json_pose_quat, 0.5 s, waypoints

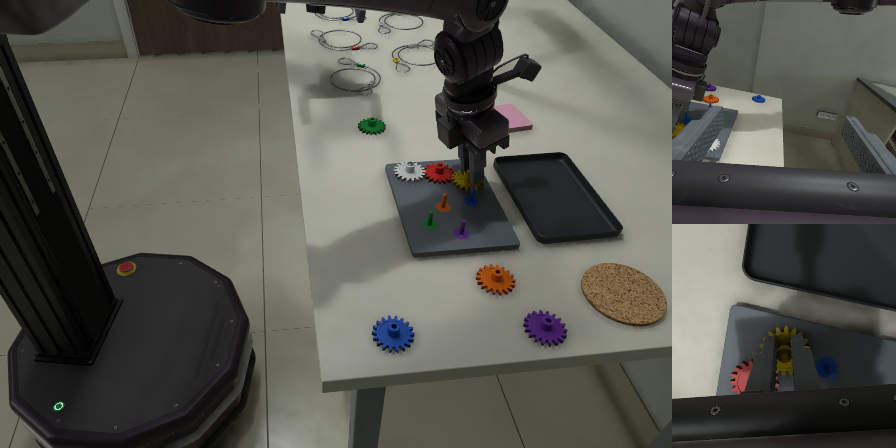R 668 -15 33, 22 12 -97, 48 -87 0, 13. L 426 139 208, 15 -99 -7, -98 -16 14, 110. Camera 506 -678 521, -5 73 -68, 100 8 1
{"right": {"position": [0.668, -0.015, 0.033], "rotation": [0.030, -0.961, -0.249, -0.120], "gripper": 0.013}, "left": {"position": [0.426, 0.139, 0.208], "rotation": [0.480, 0.588, -0.435, 0.485], "gripper": 0.110}}

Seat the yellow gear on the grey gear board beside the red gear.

{"right": {"position": [0.668, -0.015, 0.031], "rotation": [0.029, -0.961, -0.248, -0.119], "gripper": 0.030}, "left": {"rotation": [0.479, 0.588, -0.435, 0.485]}}
